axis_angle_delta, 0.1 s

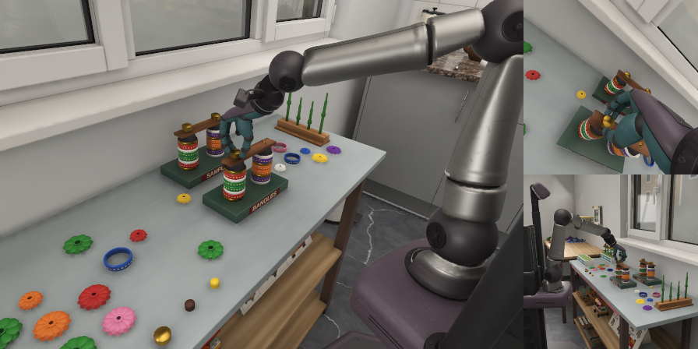R 486 243 160, -1 0 -100, 95 31 -1, 20, tips 13 29 124, 24 65 125, 6 65 124, -10 42 56, -21 41 51. Base. Camera -120 596 536, 69 -49 -53, -54 -84 8

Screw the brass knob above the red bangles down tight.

position: 0.1 0.2 0.2; rotation: -0.01 -0.03 -1.00 30.0; gripper: 0.6; thumb: 0.6 1.7 -0.5; index: -0.1 -0.7 -0.2; middle: 0.0 -0.4 -0.1; ring: 0.0 0.2 -0.1; little: 0.0 0.1 -0.1
base: 0.0 0.0 0.0
